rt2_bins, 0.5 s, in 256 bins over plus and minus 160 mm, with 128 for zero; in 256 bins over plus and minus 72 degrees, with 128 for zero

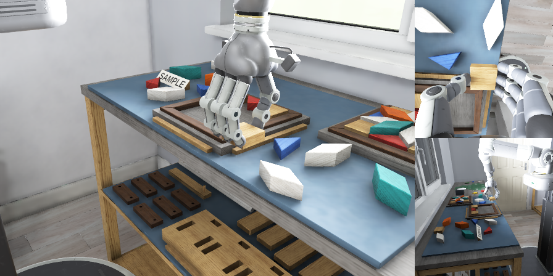R 362 -362 87, -5 -1 -100, -100 -1 5, 53, tips 0 -40 176, 30 37 178, 0 37 178, -30 37 178. Base. Camera -117 -844 375, 57 71 -42, 78 -63 0

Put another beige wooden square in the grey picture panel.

0 152 229 151 128 133 126 190 128 128 128 128 128 128 128 128 128 128 128 128 128 128 128
